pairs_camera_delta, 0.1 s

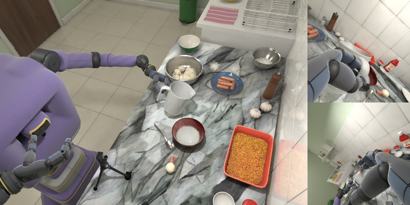R -290 111 630, 14 -74 66, 99 14 -5, 83, tips 17 -11 104, 26 92 107, 7 92 107. L 36 -62 1110, 0 92 -40, -100 -2 -4, 4, tips 19 -30 105, 26 -49 107, 7 -49 107. Camera 1004, -8 -62 -78

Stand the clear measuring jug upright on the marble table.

R: position x=+0 y=+0 z=+0 rotation rx=+0.1 ry=+0.0 rz=+0.0 | L: position x=+13 y=-2 z=+18 rotation rx=-1.3 ry=+1.7 rz=-7.6 grip=-4 thumb thumb_x=+4 thumb_y=-28 thumb_z=-13 index index_x=+0 index_y=+23 index_z=-15 middle middle_x=+0 middle_y=+12 middle_z=-6
